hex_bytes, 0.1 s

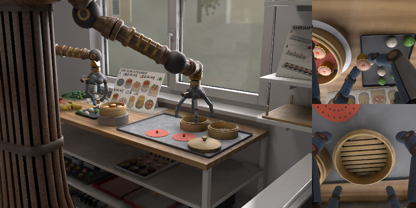R 225 587 2034, 0 100 0, 2 0 100, 186, tips 0 -103 179, 103 0 179, 0 103 179, -103 0 179. L -381 539 2253, 0 100 5, -100 0 -4, 31, tips 0 25 179, 137 0 165, 0 -25 179, -136 0 165. Base. Camera 670, 0 25 97, 100 0 0

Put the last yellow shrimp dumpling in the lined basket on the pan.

8008008008008008000C98008008008008008008008008008008008008B776C7877F37FC7CDEB280080080080D8007F4800800800800800800800800800
